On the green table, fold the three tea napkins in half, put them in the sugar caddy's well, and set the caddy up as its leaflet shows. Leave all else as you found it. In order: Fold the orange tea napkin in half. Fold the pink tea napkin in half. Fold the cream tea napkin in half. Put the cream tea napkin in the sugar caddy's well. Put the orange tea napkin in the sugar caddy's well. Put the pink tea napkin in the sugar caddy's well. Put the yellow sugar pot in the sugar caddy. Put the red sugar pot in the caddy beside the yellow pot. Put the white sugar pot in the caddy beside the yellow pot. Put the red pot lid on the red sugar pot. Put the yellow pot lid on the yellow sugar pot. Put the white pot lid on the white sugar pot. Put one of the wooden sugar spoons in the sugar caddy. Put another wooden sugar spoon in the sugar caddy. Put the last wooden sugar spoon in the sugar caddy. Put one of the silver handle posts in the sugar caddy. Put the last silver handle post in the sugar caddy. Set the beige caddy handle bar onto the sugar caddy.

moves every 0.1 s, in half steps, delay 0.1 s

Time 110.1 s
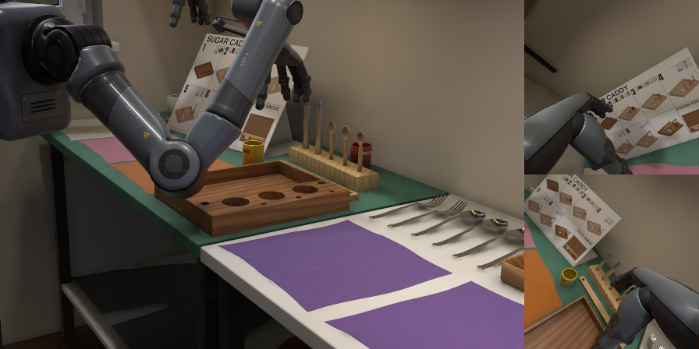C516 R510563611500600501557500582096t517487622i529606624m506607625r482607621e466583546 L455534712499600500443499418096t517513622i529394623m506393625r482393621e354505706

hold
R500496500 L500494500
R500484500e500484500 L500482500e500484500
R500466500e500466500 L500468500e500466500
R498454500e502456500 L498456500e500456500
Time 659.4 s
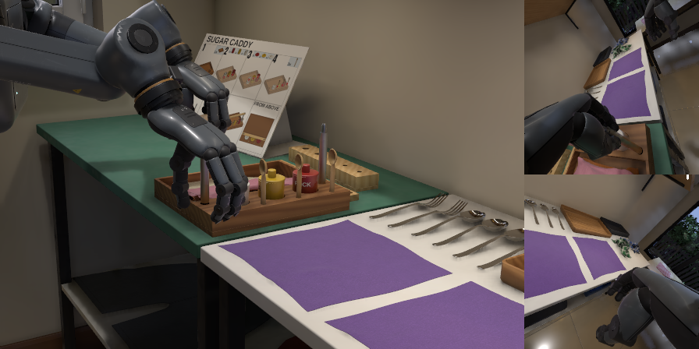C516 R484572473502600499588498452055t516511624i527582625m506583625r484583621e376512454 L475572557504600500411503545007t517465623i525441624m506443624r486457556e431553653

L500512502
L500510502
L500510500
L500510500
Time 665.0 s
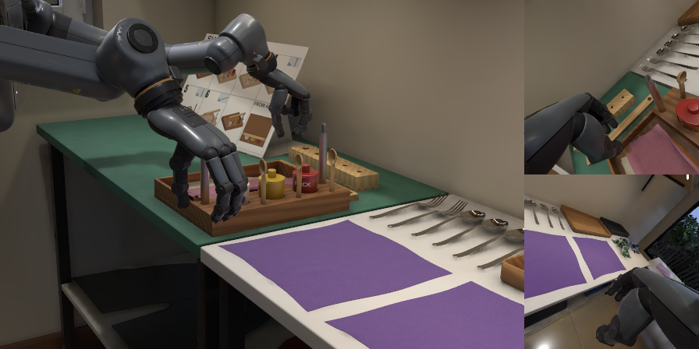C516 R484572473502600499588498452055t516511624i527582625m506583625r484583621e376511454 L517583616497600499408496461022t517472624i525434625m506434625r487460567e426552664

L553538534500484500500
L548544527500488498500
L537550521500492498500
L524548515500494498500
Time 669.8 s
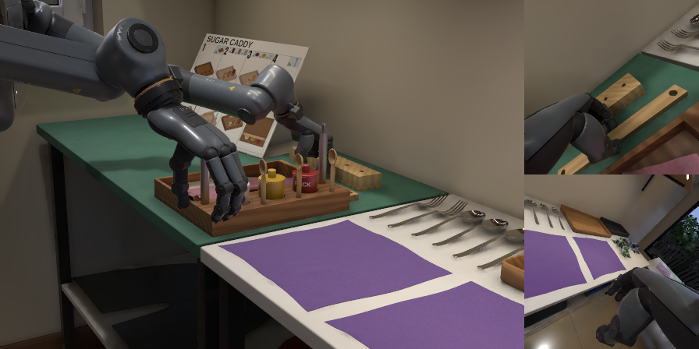C516 R484572473502600499588498452055t516511624i527582625m506583625r484583621e376511454 L530608624497600498415497448020t517470623i525434624m506434624r487460566e428556654

L500508502t500501500i500499500
L500506500t500494499i500502500m500503499r500500499
Lt501491498i500503499r500500497
Lt501490498m500503499
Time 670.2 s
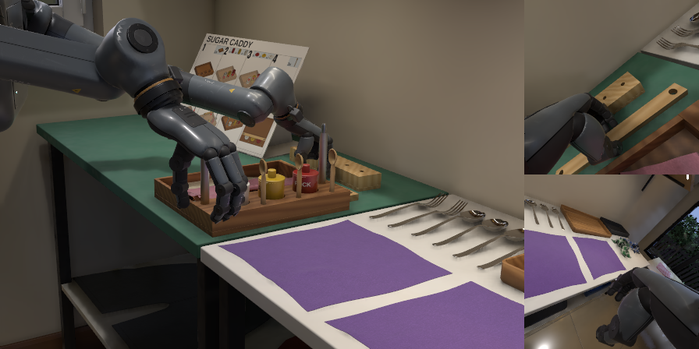C516 R484572473502600499588498452055t516511624i527582625m506583625r484583621e376511454 L530609624497600499415497448021t517472623i525434624m506434624r487460566e428557654

Li500504499m500504499r500500497
Lt501492498i500503499r500500497
Lt500494499m500503499r500500497
Lt500495499i500502500r500500497
Lt500497500i500501500m500501500r500500499
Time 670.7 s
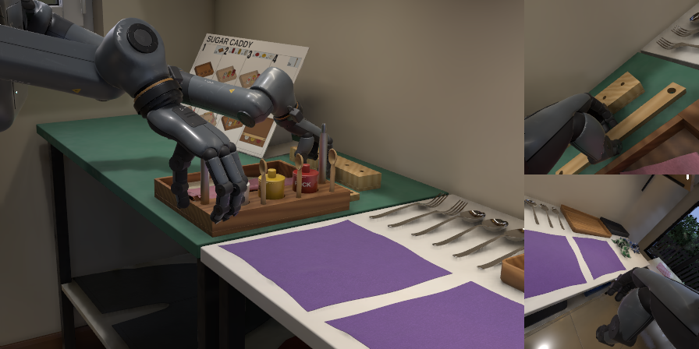C516 R484572473502600499588498452055t516511624i527582625m506583625r484583621e376511454 L530609624497600499415497448020t517471623i525434624m506434624r487460562e428557654

Lt500499500i500501500m500500501r500500502
L500504502t500501500i500499500m500499500
hold
L500504500
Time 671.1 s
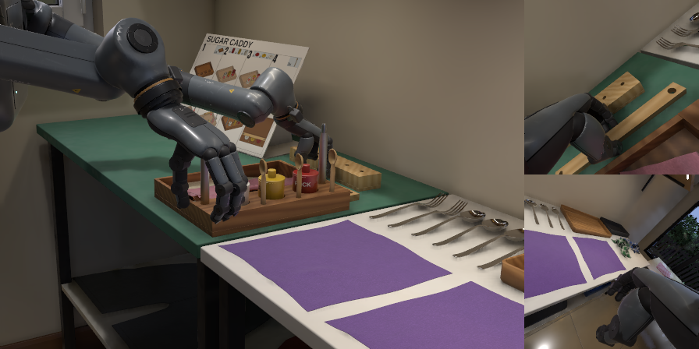C516 R484572473502600499588498452055t516511624i527582625m506583625r484583621e376511454 L530609624497600498414497448023t517472624i525433624m506434625r487460562e428557654

hold
Li500501500m500499500
Lt500499499
hold
Lt501498499
hold
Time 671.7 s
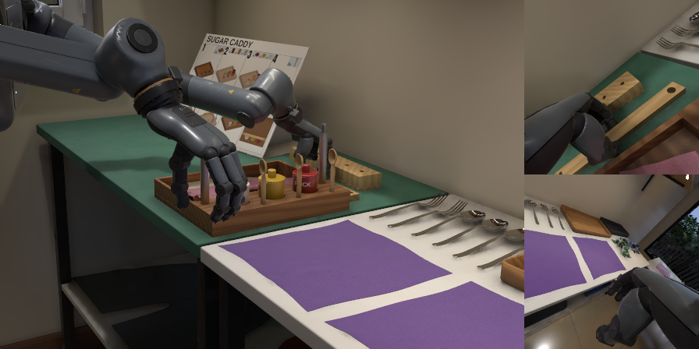C516 R484572473502600499588498452055t516511624i527582625m506583625r484583621e376511454 L530609624498600499415497448023t517473623i525433624m506434624r487460563e428557654

hold
Lt500498500m500498500
Lt500494499i500504499m500503499r500500503
Lt501484496i499509498m500508497r500500501
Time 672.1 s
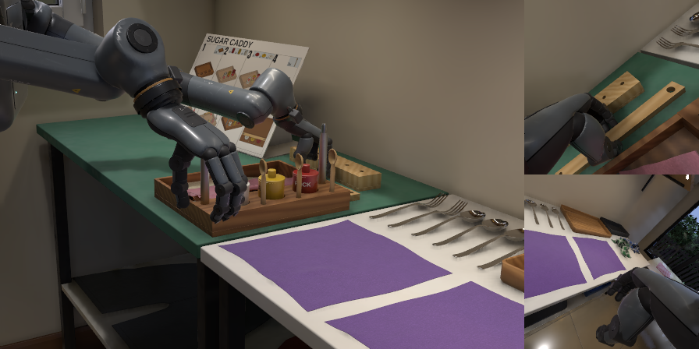C516 R484572473502600499588498452055t516511624i527582625m506583625r484583621e376511454 L530609624498600499415497448023t517472623i525433624m506434624r487460563e428557654

Lt502477493i499512497m500512496r500499498
Lt502478492m500510496r500500497
Lt503477492i499512496m500511496r500500497
Lr500500497
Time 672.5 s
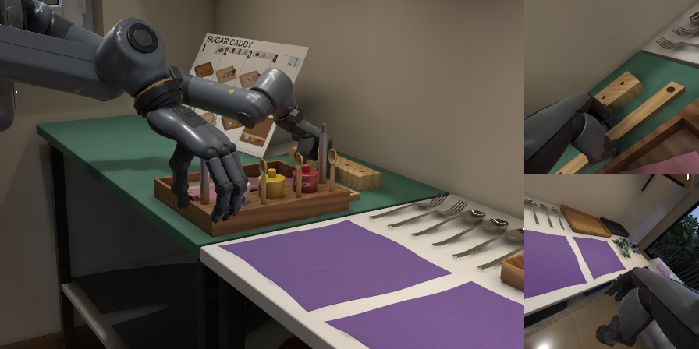C516 R484572473502600499588498452055t516511624i527582625m506583625r484583621e376511454 L530609624497600499415497448019t517470623i525435624m506435624r487459562e428557654

hold
Lr500499497
hold
hold
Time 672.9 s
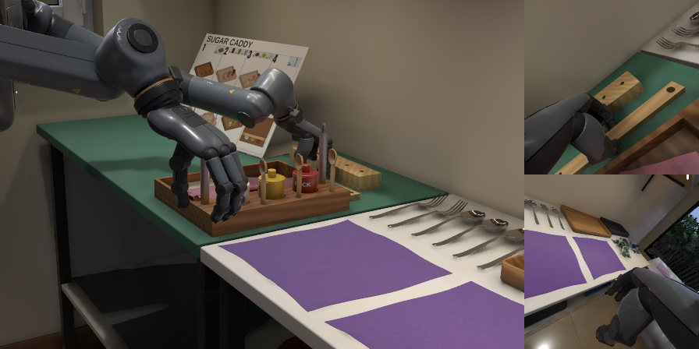C516 R484572473502600499588498452055t516511624i527582625m506583625r484583621e376511454 L530609624497600498415497448019t517470623i525435624m506436624r487459559e428557654

L500498502r500499499
L500494502
L500486500
L500480500
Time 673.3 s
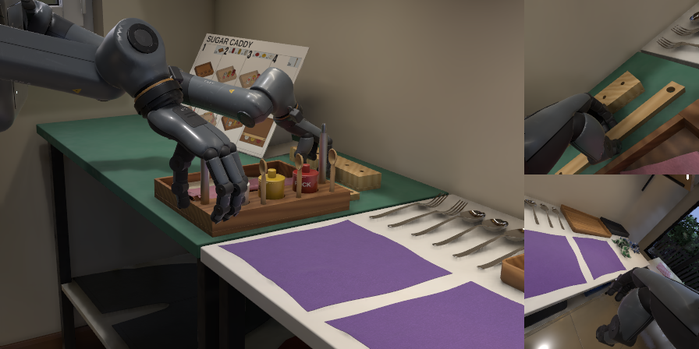C516 R484572473502600499588498452055t516511624i527582625m506583625r484583621e376511454 L530609624497600498415497448019t517470623i525435624m506436624r487458557e428557654

L500474500
L500466500
L500446500
L498426500
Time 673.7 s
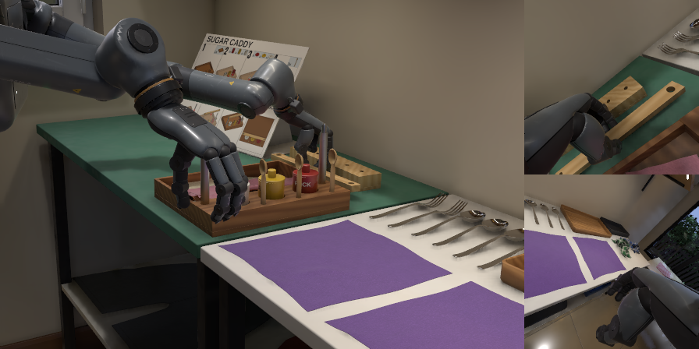C516 R484572473502600499588498452055t516511624i527582625m506583625r484583621e376511454 L530604624497600498414497448019t517470623i525435624m506436624r486458557e429555655

L498422500
L500430500e511470506
L500436500e511468506
L500436500
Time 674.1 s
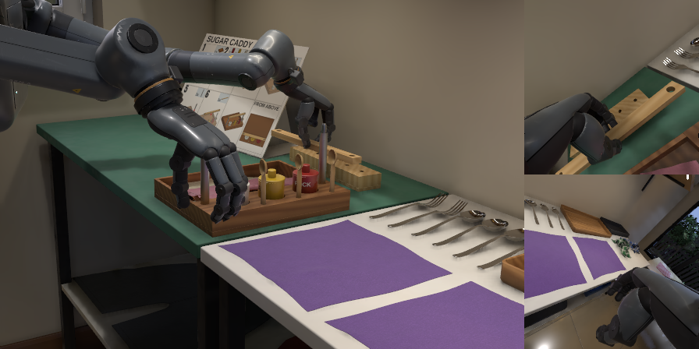C516 R484572473502600499588498452055t516511624i527582625m506583625r484583621e376511454 L530588624497600498415497448019t517470623i525435624m506436624r486458557e430550657

L500436500
L500436500
L500438500
L500442500
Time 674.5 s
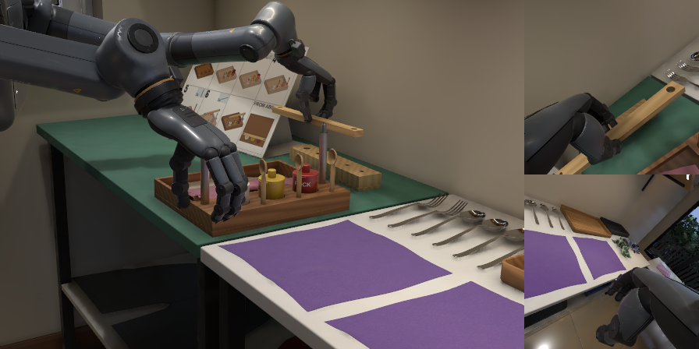C516 R484572473502600499588498452055t516511624i527582625m506583625r484583621e376511454 L530575624497600498415497448019t517470623i525435624m506436624r486458557e432544657

L500458500
L500472500
hold
L500496500
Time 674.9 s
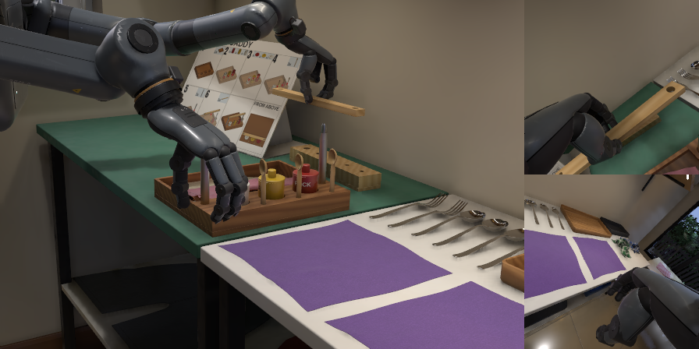C516 R484572473502600499588498452055t516511624i527582625m506583625r484583621e376511454 L530565624497600498415497448019t517470623i525435624m506436624r486458557e434540657

hold
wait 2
L496500497500504500500
L494498491500510500500
L491498484500516500500
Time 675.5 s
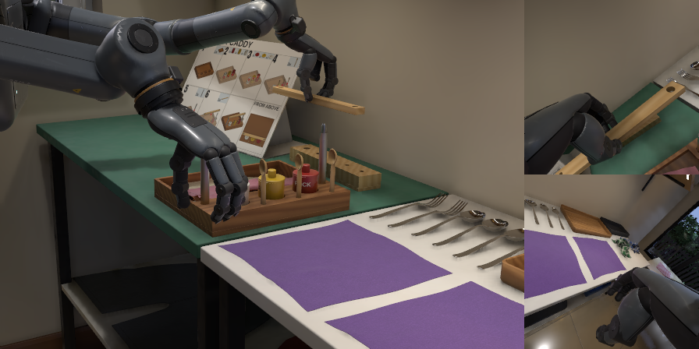C516 R484572473502600499588498452055t516511624i527582625m506583625r484583621e376511454 L530565624497600498414497449019t517470623i525435624m506436624r486458557e434540657

L486498477502522500500
L485498473502524500500
L485498469500526498500e493500515
L483498468500528498500
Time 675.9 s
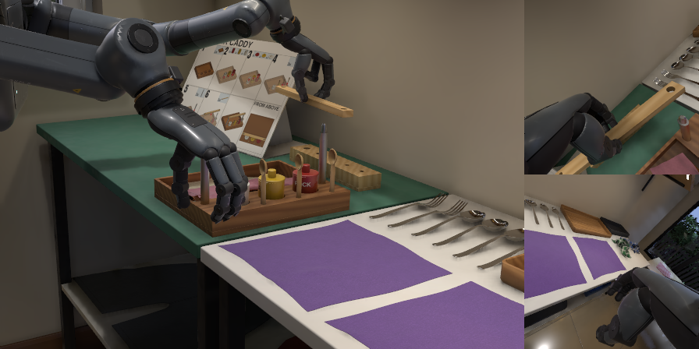C516 R484572473502600499588498452055t516511624i527582625m506583625r484583621e376511454 L527564619497600500407497462019t517470623i525435624m506436624r486458557e433541659

L483498470500528500500
L483498470500526500500
L485498471500526500500
L485500471500528500500
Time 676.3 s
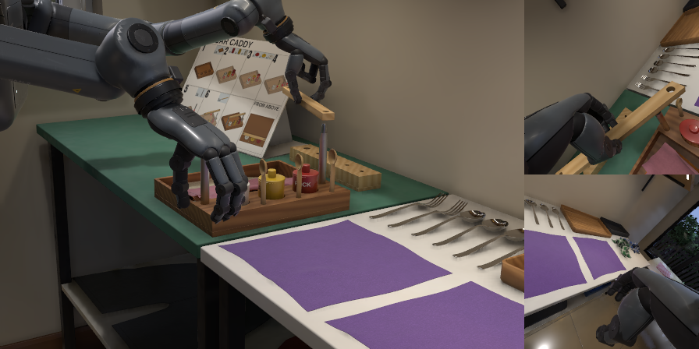C516 R484572473502600499588498452055t516511624i527582625m506583625r484583621e376511454 L524564613498600500402498482019t517470623i525435624m506436624r486458557e431542661

L483500470500528500500
L483498470500526500500t504476491m500510496r500499499
L483498468500526502500
L483500468500528500500
